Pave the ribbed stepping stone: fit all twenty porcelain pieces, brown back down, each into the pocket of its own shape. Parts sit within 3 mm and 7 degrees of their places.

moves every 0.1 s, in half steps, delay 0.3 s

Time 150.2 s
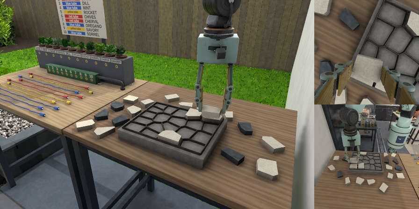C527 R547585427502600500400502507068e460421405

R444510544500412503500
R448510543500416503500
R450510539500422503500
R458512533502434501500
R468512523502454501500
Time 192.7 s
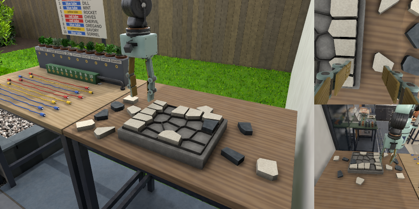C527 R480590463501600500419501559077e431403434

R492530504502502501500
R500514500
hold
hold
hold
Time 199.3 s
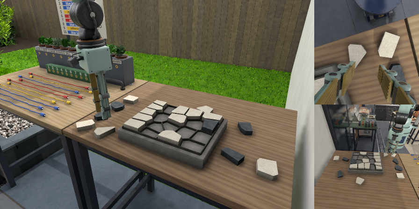C527 R442595436502600501450501586057e424394427

R471524505497508503500
R490514502
hold
hold
R502498501502500501500
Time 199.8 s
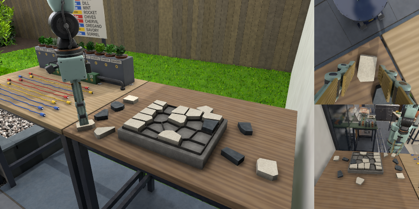C527 R426602437501600499463501593057e424399437

R500500500
hold
hold
R500512500
R500524500
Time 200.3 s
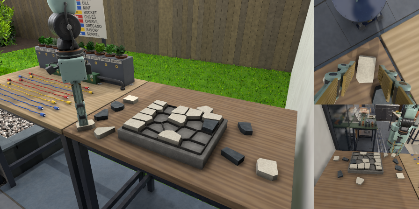C527 R426602438500600500462500593057e425399436

R501524498
R498514499500500500477
R500506500
R502504501
hold
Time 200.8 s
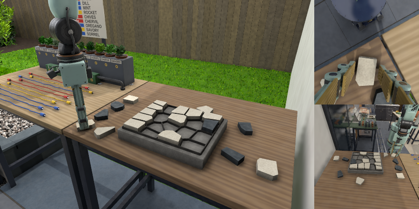C527 R426606437500600500463500593057e428404439

hold
hold
R505486497500496500500
R513472493500490500500
R535458482500478500500
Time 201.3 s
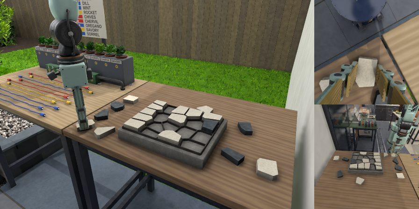C527 R426607437500600500463500593044e428404439

R560452474500466500500
R573456467500458500500
R575464468500456500500
R582466469500454500500
R593466462501448498500
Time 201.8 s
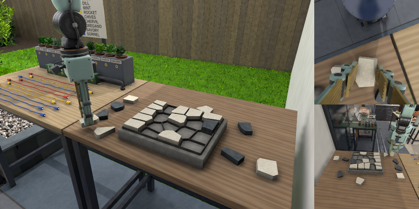C527 R436598433500600500444500583044e427395425

R598472455500442497500
R601476451498438496500
R604478451498438496500
R607480450498438496500
R606482452498436496500
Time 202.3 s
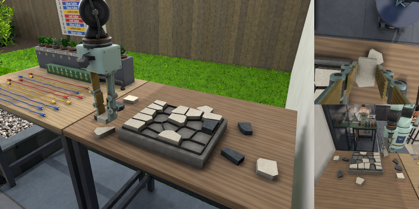C527 R460589422498600501411498545044e431391407

R606486452499436494500
R606490452499436494500
R609492451498434496500
R611494451498434496500
R613502450499434494500
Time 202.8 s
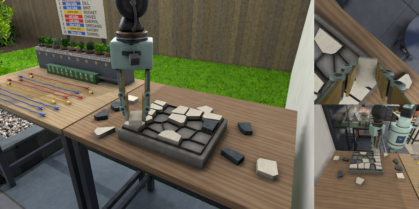C527 R488584409498600501401498486044e439395394

R613508450499432494500
R600516455499438494500
R585524461499450494500
R559528475499466494500
R530530488499482494500
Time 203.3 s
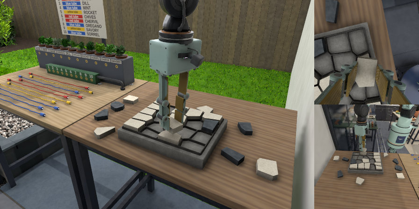C527 R519583395498600501429499429044e452406384

R510522498
R502510501498498496500
hold
hold
hold
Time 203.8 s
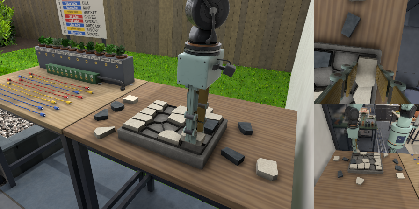C527 R530590389500600500446500416044e458412382

hold
R500514503
R500528503
R502530501
R500520500
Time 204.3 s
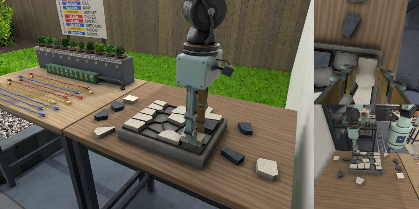C527 R530590390500600500447500415044e458413382

R500512500
R500508500501502498510
R500502500500502500508
R500500500500500500500
hold
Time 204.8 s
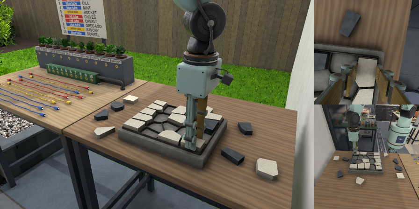C527 R530596390500600500447500416044e461416382

R498500499
hold
hold
R500486500
R504470501500502500494
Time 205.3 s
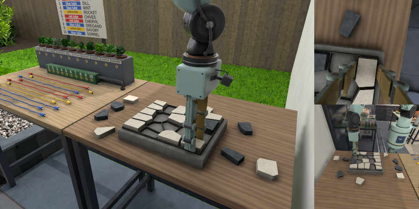C527 R530596390500600500446500416052e461416382

R518454499500506500500
R538450500500512500500
R564472500499520502500
R584504501499526502500
R592540500500526500500
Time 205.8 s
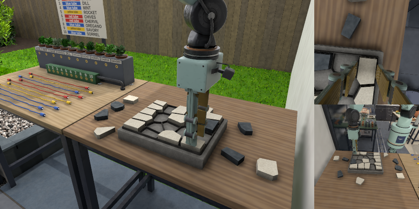C527 R532589390500600500443500418046e458412382

R582554500501526498500
R567556500501522496500
R552554499501516496500
R531542500501510496500
R517530498
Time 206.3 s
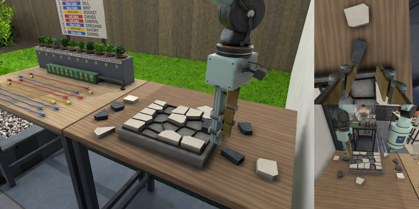C527 R554594390498600500426499433046e471430382

R506516499
hold
R500500500
hold
R500502500498502499500
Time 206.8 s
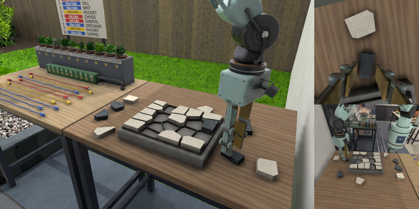C527 R560602390499600500422500437046e475437382

R500514500
R499524502500500500500
R500524500
R500512500500500500477
R502504501
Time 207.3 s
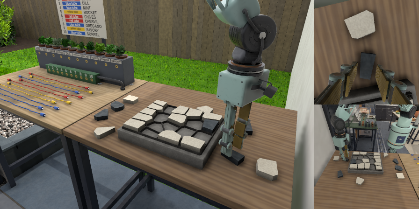C527 R560604390500600500422500438046e475438382

R502504501
hold
R498502499
hold
hold
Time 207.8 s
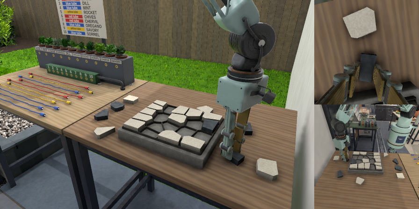C527 R560607390500600500422500438033e476439382

R500486500
R497468500500504500500
R486440504500518500500
R470426509500538500500
R453436514499558502500
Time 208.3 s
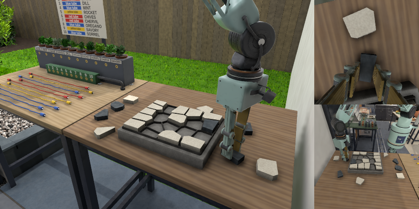C527 R559604390500600500421500439033e475437382

R443456516500570503500
R439472518500576503500
R437478518500576503500
R439482518501576506500
R441490516501578506500
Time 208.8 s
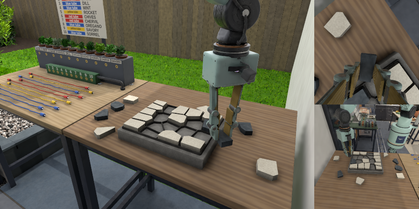C527 R547589394502600500401502490033e464420384

R439492518502578504500
R438494519500576503500
R439494518500576503500
R441498516500576503500
R441500516500576503500
